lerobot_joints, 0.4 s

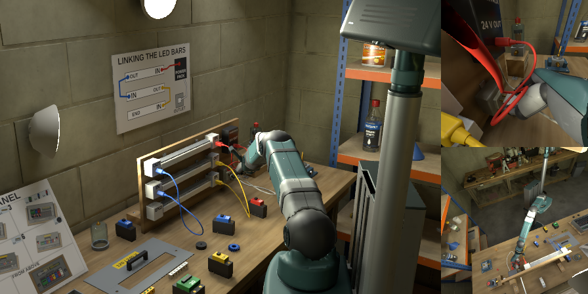R joints 75 68 54 4 59, 311 -796 75, 62 -31 -72, -47 -88 -2, 12, tips 15 28 124, 15 64 125, 6 45 63. Torso joints 640. Base. Camera 132 953 822, 13 -93 -33, -99 -14 0
{"j1.pos": 75.0, "j2.pos": 67.9, "j3.pos": 54.3, "j4.pos": 4.1, "j5.pos": 58.7, "grip.pos": 12, "thumb_x.pos": 14.6, "thumb_y.pos": 27.7, "thumb_z.pos": 124.3, "index_x.pos": 15.1, "index_y.pos": 63.7, "index_z.pos": 125.3, "middle_x.pos": 6.5, "middle_y.pos": 44.9, "middle_z.pos": 62.7, "t1.pos": 639.9, "forward.pos": 0.0, "left.pos": 0.0, "turn_left.pos": 0.0}

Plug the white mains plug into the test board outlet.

{"j1.pos": 74.8, "j2.pos": 68.5, "j3.pos": 53.3, "j4.pos": 4.6, "j5.pos": 58.8, "grip.pos": 0, "thumb_x.pos": 18.8, "thumb_y.pos": 59.4, "thumb_z.pos": 112.1, "index_x.pos": 20.4, "index_y.pos": 33.9, "index_z.pos": 111.7, "middle_x.pos": 6.5, "middle_y.pos": 45.0, "middle_z.pos": 62.6, "t1.pos": 639.9, "forward.pos": 0.0, "left.pos": 0.0, "turn_left.pos": 0.0}
